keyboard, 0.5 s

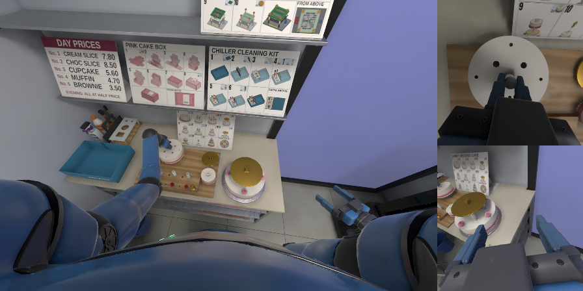R 483 649 196, -36 41 84, 92 -1 40, 94. L -339 810 560, 10 94 32, 96 0 -28, 21. Base. Camera 940, 0 82 58, 100 0 0

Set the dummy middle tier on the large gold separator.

L> d93 r49 s36 x21
